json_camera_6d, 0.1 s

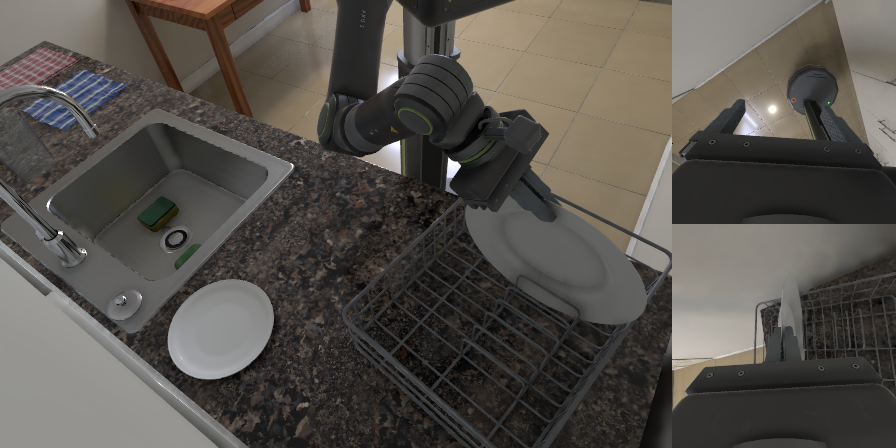R 260 -19 545, 75 57 34, -58 81 -10, 3. L 668 -481 830, 13 62 77, -93 35 -12, 110. Camera 719, -13 -62 -77
{"right": {"position": [0.260, -0.019, 0.545], "rotation": [0.327, 0.121, -0.937, -0.576, 0.812, -0.097], "gripper": 0.003}, "left": {"position": [0.668, -0.481, 0.830], "rotation": [0.347, 0.702, -0.622, -0.928, 0.352, -0.120], "gripper": 0.110}}

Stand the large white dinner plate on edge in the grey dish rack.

{"right": {"position": [0.266, -0.019, 0.552], "rotation": [0.336, 0.107, -0.936, -0.584, 0.803, -0.118], "gripper": 0.000}, "left": {"position": [0.668, -0.482, 0.830], "rotation": [0.347, 0.701, -0.623, -0.928, 0.351, -0.121], "gripper": 0.110}}
